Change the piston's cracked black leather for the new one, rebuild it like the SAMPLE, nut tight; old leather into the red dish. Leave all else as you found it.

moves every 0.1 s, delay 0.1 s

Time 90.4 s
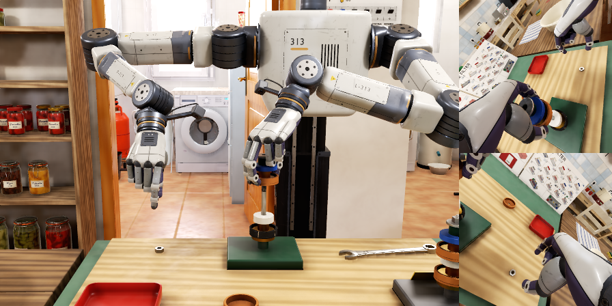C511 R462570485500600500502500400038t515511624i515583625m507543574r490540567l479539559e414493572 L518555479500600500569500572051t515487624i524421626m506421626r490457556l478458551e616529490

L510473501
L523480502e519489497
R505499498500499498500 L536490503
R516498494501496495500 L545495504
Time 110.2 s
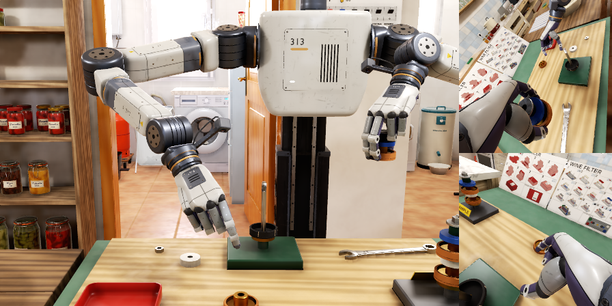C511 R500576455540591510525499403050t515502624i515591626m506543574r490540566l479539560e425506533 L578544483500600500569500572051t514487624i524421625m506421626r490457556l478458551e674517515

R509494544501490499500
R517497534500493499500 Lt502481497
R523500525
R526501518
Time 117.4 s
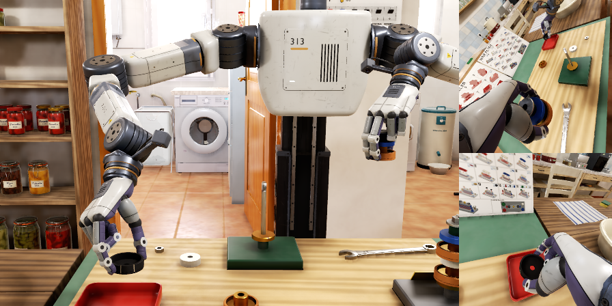C511 R456580426533591474439500421033t515513624i515576625m506545563r490543556l478542551e427511532 L578544483500600500569500572051t516487624i524421626m506421626r490457556l478458551e674517515

R497519498
R499510500
hold
hold
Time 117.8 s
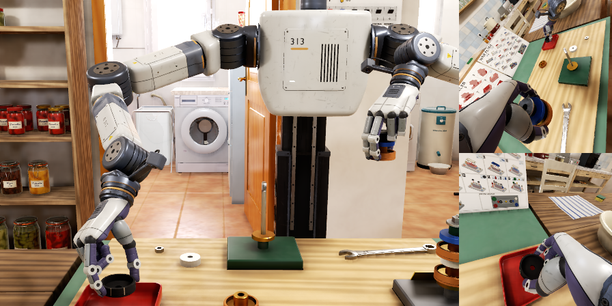C511 R454587424531591473435500424033t515513624i515576625m506545563r490543556l478542551e429515530 L578544483500600500569500572051t516487624i524421626m506421626r490457556l478458551e674517515

hold
Rt500518498
R500504500
R499511499
R499516499
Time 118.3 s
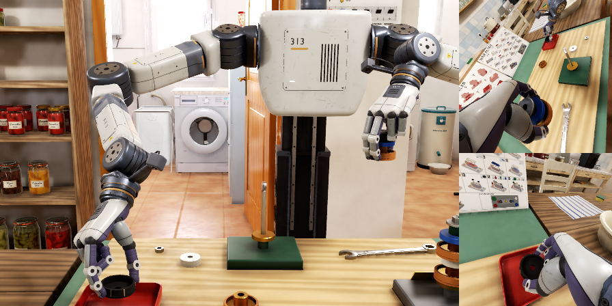C511 R454588424531591472435500424033t514513624i515576625m506545563r490543556l478542551e429515530 L578544484500600500569500572051t516487624i524421626m506421626r490457556l478458551e674517515

R499516499
R499512500
R499509500
R500507500
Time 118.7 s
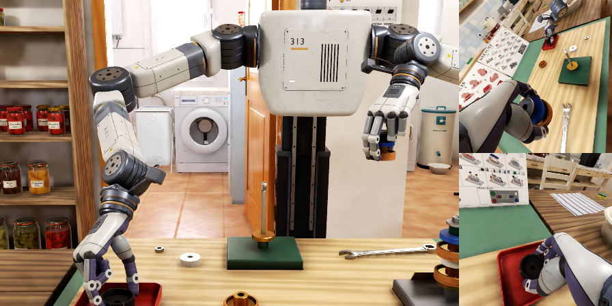C511 R454594423531591473435500424033t514513624i515576625m506545563r490543556l478542551e431518529 L578544483500600500569500572051t516487624i524421626m506421626r490457556l478458551e674517515

hold
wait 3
Rt501509499i501491499
Rt501500500i500499500
Rt500498500i500502500
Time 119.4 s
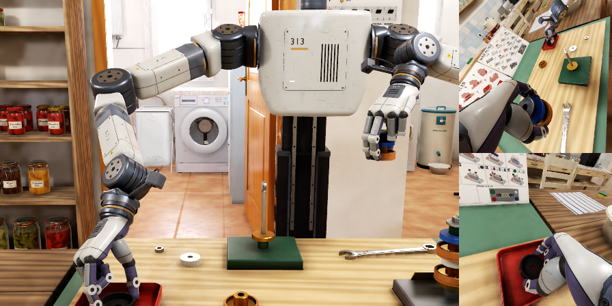C511 R454595423531591473435500424033t514513624i515577625m506545563r490543556l478542551e432519528 L578544483500600500569500572051t516487624i524421626m506421626r490457556l478458551e674517515

Rt500496500i500504500
Rt500491500i500511500m500499503r500499502l500499501
Rt500488500i500516500m500499506r500496504l501498505
Rt501493500i500511500m500498508r500499505l500498503
